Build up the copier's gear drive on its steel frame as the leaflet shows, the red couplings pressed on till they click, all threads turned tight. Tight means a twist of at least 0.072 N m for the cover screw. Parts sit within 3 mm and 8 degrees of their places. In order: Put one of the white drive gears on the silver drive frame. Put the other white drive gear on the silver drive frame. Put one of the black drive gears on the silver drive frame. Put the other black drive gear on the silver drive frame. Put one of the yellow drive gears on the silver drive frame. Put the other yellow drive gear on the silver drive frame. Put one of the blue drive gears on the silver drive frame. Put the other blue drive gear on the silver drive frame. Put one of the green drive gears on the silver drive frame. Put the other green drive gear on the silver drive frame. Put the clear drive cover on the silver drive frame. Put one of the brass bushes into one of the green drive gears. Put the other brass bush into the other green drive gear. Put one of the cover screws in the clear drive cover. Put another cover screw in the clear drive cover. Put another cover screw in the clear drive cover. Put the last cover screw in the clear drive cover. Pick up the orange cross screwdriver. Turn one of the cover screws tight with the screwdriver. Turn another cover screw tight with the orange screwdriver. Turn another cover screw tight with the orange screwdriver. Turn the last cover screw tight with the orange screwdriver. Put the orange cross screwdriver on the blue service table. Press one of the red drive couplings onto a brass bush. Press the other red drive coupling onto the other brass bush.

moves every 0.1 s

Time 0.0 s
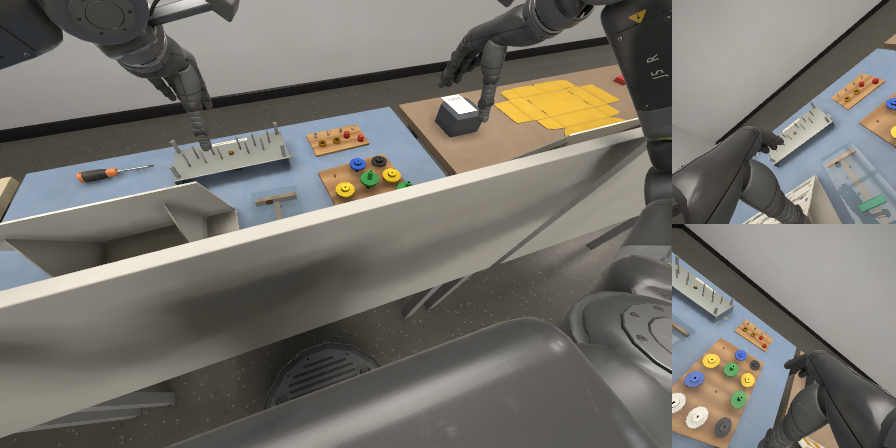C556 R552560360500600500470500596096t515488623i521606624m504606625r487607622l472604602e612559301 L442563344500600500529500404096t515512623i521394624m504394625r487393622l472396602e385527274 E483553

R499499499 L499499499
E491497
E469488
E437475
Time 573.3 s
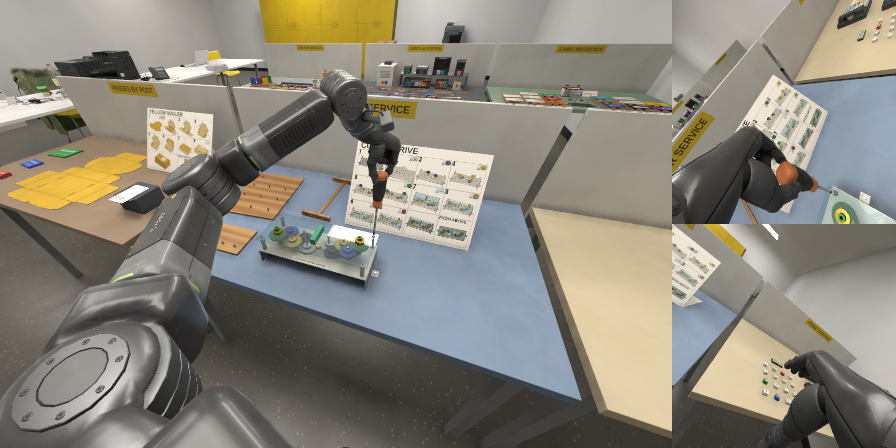C540 R636594247524591535551458575096t515488623i521606624m504606625r487607622l472604602e590587141 L521578388500600501416500446012t519474624i515439625m507455562r489457556l478458551e435559346 E537538

hold
L499500500499492500500
L498500501499484500500
L498500501500481500500
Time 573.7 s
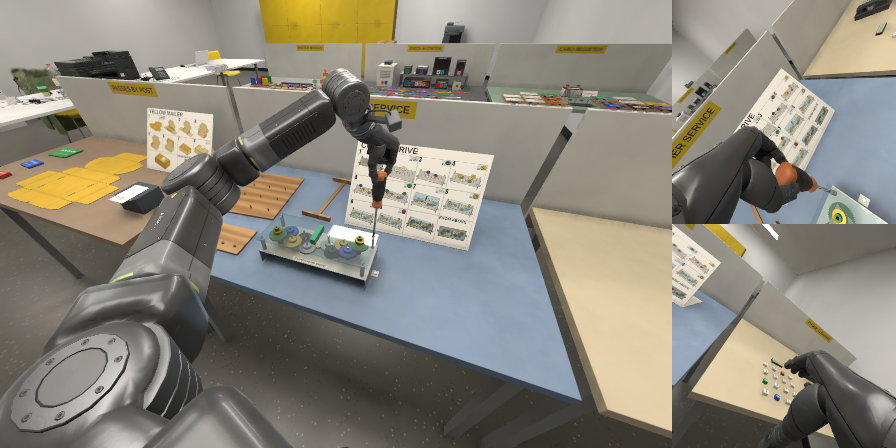C540 R636594247524591535551458575096t515488623i521606624m504606625r487607622l472604602e590587141 L521577388499600500425500434012t516474624i516439625m507455562r489457556l478458551e435558346 E537538

L499499501500482500500
L499498501500486500500
L499497501500490500500
L499497501501491500500
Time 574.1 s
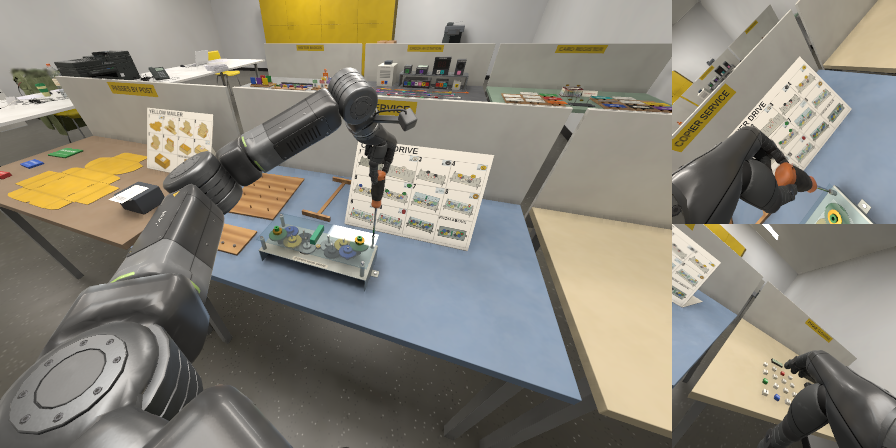C540 R636594247524591535551458575096t515488623i521606624m504606625r487607622l472604602e590587141 L521577388499600500438499421012t513474624i516439625m507455562r489457556l478458551e436558346 E537538

L499497500501491500500
L499498500500492500500
L499499500500493500500t502491498
hold
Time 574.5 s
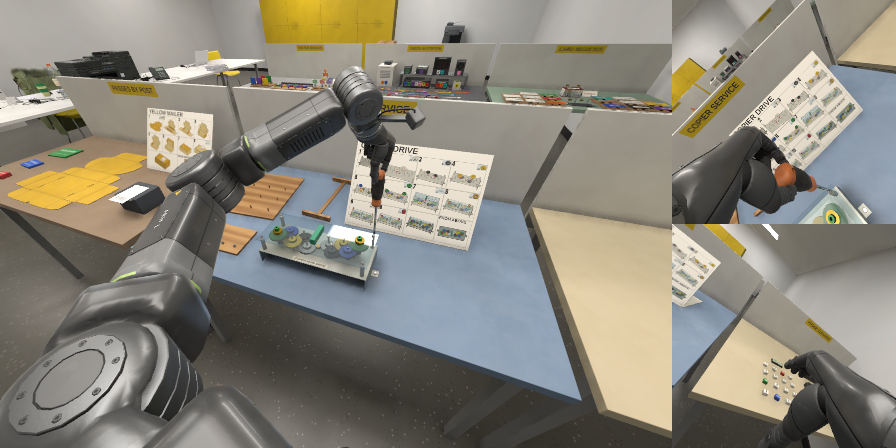C540 R636594247524591535551458575096t515488623i521606624m504606625r487607622l472604602e590587141 L520577388500600500448500415012t513475624i516440625m507455562r489457556l478458551e437557347 E537538

L499499500500498500500
hold
hold
Lt502490498
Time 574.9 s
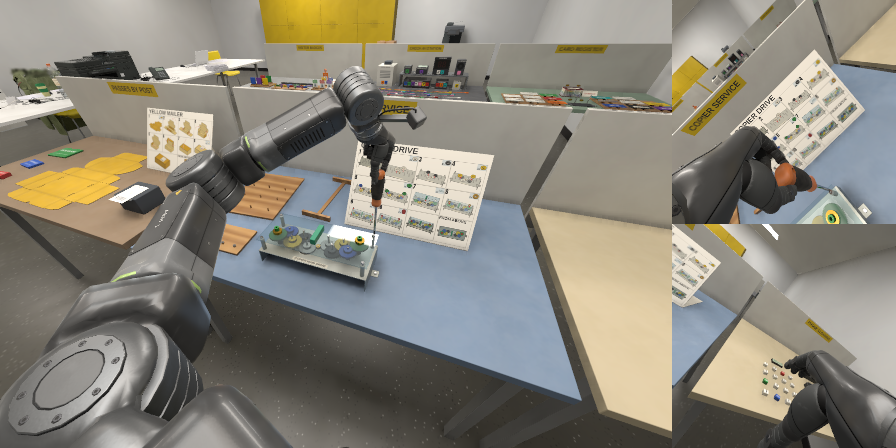C540 R636594247524591535551458575096t515488623i521606624m504606625r487607622l472604602e590587141 L520577388499600500448500414012t513475624i516440625m507455562r489457556l478458551e437557347 E537538

hold
L500498500
L499495498
L498492496500499500500
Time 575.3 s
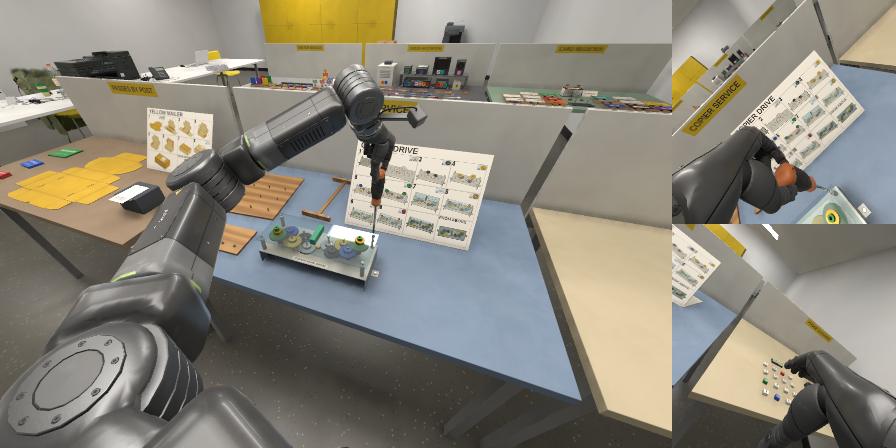C540 R636594247524591535551458575096t515488623i521606624m504606625r487607622l472604602e590587141 L520576388499600500448500414012t513475624i516440625m507455562r489457556l478458551e437557347 E537538

L496490491500496500500t503489498e498492500
L493489485500493500500
L489489478500489500500
L487489472500487500500
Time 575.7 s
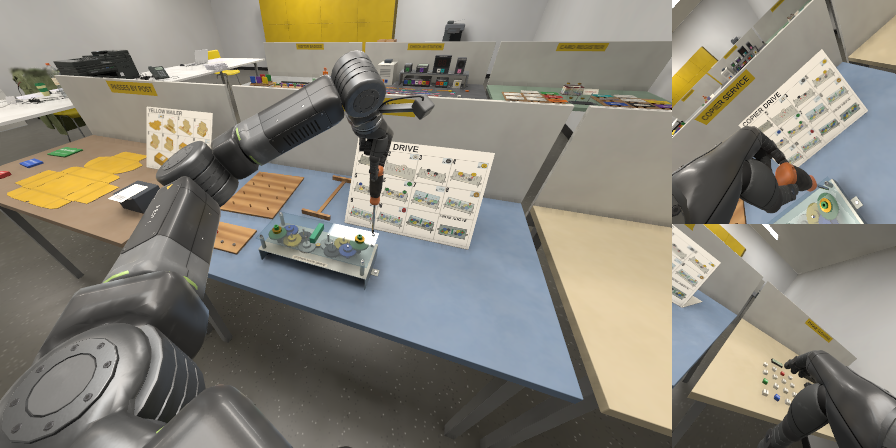C540 R636593246524591535551458575096t515488623i521606624m504606625r487607622l472604602e590587141 L517571380500600500459500409012t515475625i516440625m507455562r489457556l478458551e435553346 E537538

L485493467499485500500
L485495466499484500500
L486496468500485500500
L488497473500487500500e499493499
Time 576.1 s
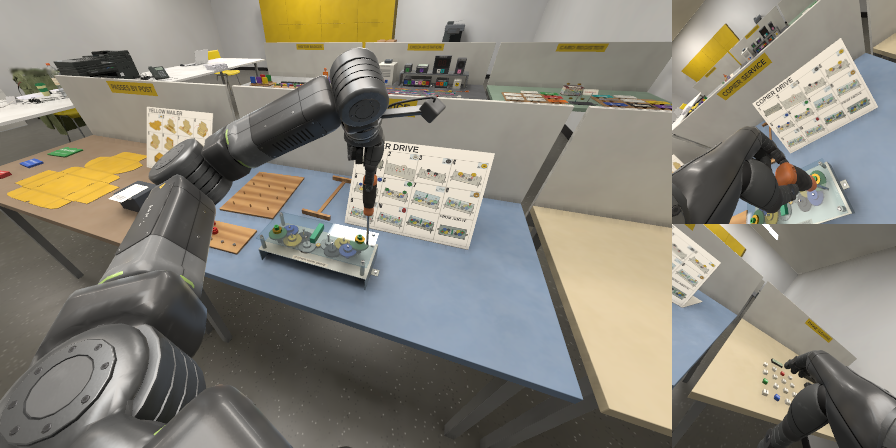C540 R636593246524591535551458575096t515488623i521606624m504606625r487607622l472604602e591587141 L511569367500600501479501402012t515475625i516440625m507455562r489457556l478458551e433552346 E537538

L490498479499490500500e497488498
L493498486499493501500e498490499
L495498491499496501500e500491499
L498499495499498500500e499493499
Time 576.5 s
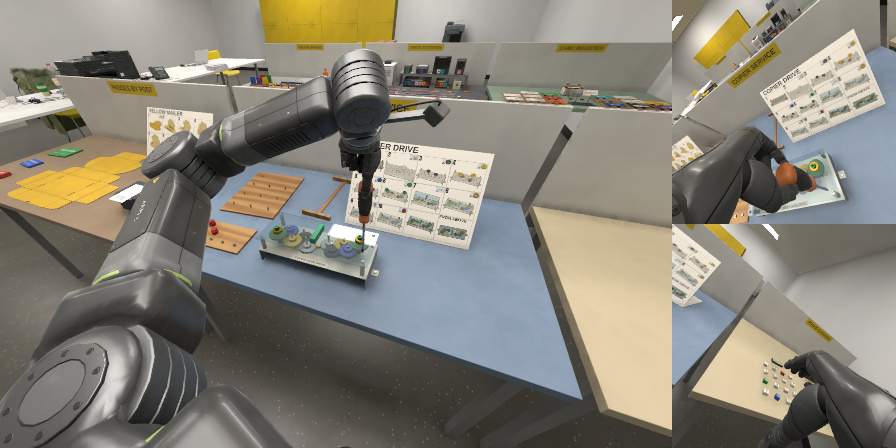C540 R636593246524591535551458575096t515488623i521606624m504606625r487607622l472604602e590587141 L509569362500600500488500401012t515475625i516440625m507455562r489457556l478458551e432549345 E537538

L499499498500499500500e498494499
Le498494499
hold
hold
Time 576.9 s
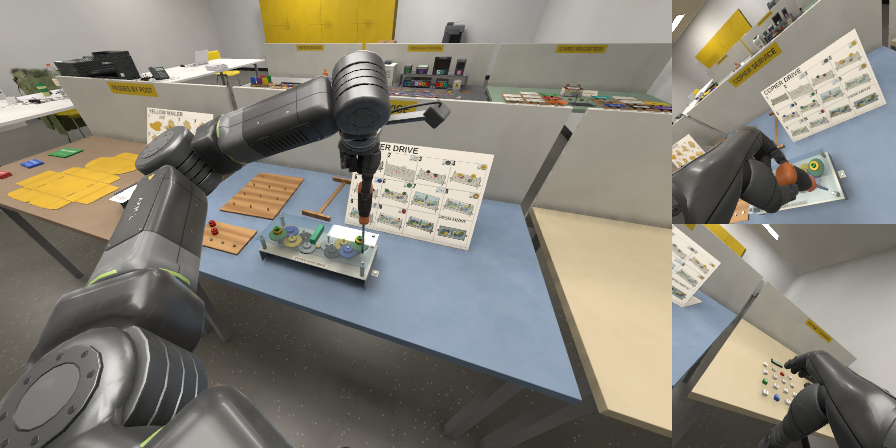C540 R636593247524591535551458575096t515488623i521606624m504606625r487607622l472604602e590587141 L509569361500600500489500401012t515475625i516440625m507455562r489457556l478458551e431547345 E537538

hold
hold
hold
hold
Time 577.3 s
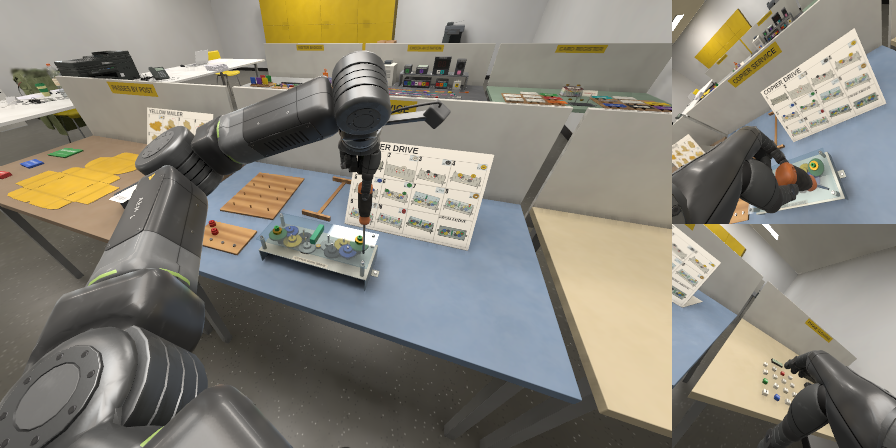C540 R636594247524591535551458575096t515488623i521606624m504606625r487607622l472604602e590587141 L509569361500600500488500401012t515475625i516440625m507455562r489457556l478458551e431547345 E537538

hold
L500499500
hold
hold
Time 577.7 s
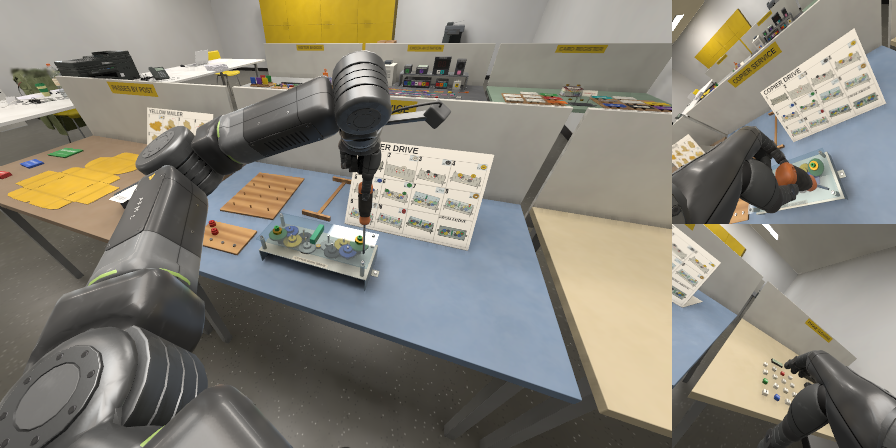C540 R636594247524591535551458575096t515488623i521606624m504606625r487607622l472604602e590587141 L509569361500600500488500401012t515475625i516440625m507455562r489457556l478458551e432547345 E537538

Li501509497
hold
hold
hold
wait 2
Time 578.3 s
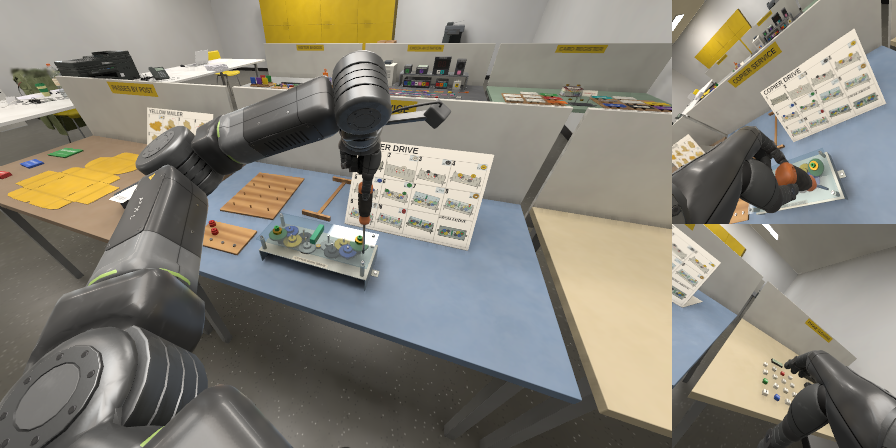C540 R636594247524591535551458575096t515488623i521606624m504606625r487607622l472604602e590587141 L509569361500600500488500401012t515475625i516440625m507455562r489457556l478458551e432547345 E537538

L500500500
L499501499e498495498
L499503498e497494498
L499504498e495495498
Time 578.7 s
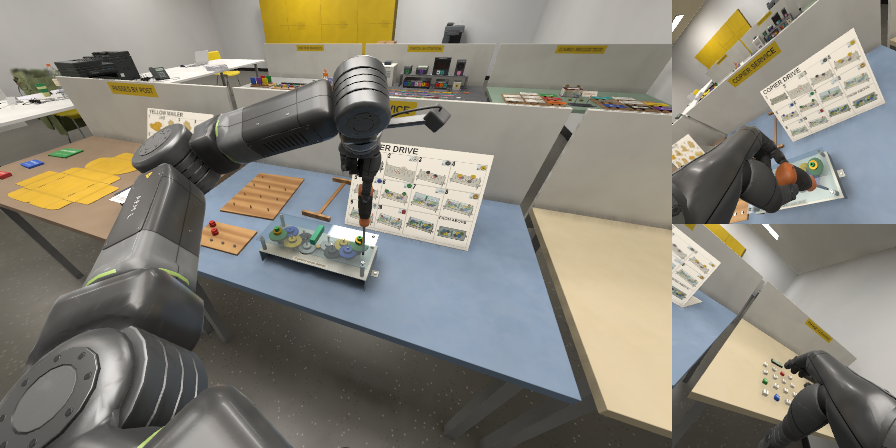C540 R636594247524591535551458575096t515488623i521606624m504606625r487607622l472604602e590587141 L509570361500600500488500401012t515475625i516440625m507455562r489457556l478458551e431545345 E537538

L499506498e496499499
L499506499
L499506499
L499506500
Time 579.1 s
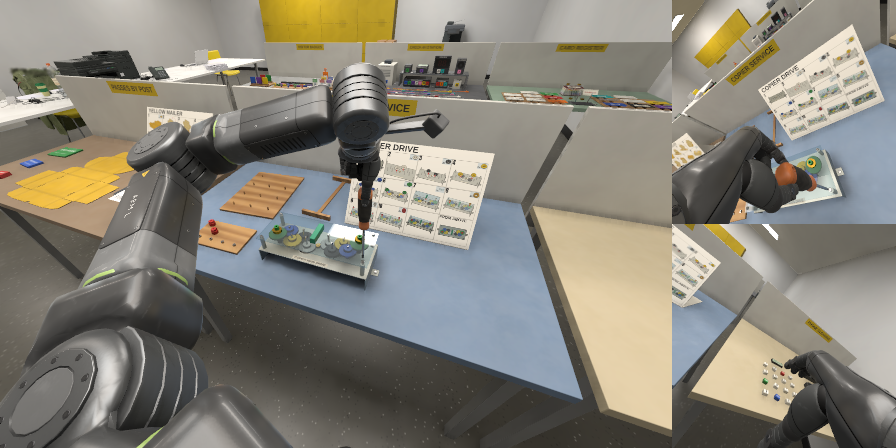C540 R636593246524591535551458575096t515488623i521606624m504606625r487607622l472604602e590587141 L509572360500600500488500401012t515475625i516440625m507455562r489457556l478458551e430545344 E537538

L499504501
L500502501
hold
hold
